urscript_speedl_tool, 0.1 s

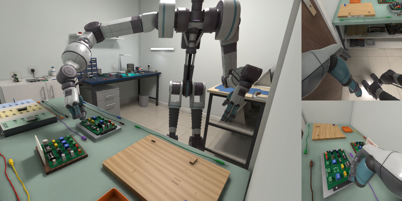R -331 329 697, 34 94 5, 13 0 -99, 0, tips 25 50 131, 29 63 134, 9 54 81. L 450 327 840, -22 88 42, 33 -34 88, 119, tips 21 14 152, 30 -130 154, 6 -130 154. Base. Camera 376, 1 31 95, 100 -2 0

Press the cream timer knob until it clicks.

speedl(in_tool([0.012, -0.003, -0.051, 0.00, 0.00, 0.00]), a=5) # right
rq_move(254) # right
set_thumb([0.000, 0.000, 0.000]) # right
set_index([0.000, 0.000, 0.000]) # right
set_middle([0.000, 0.000, 0.000]) # right
speedl(in_tool([0.000, 0.000, 0.000, 0.00, 0.00, 0.00]), a=5) # left
rq_move(0) # left
set_thumb([0.000, 0.000, 0.000]) # left
set_index([0.000, 0.000, 0.000]) # left
set_middle([0.000, 0.000, 0.000]) # left
set_base([0.000, 0.000, 0.00])
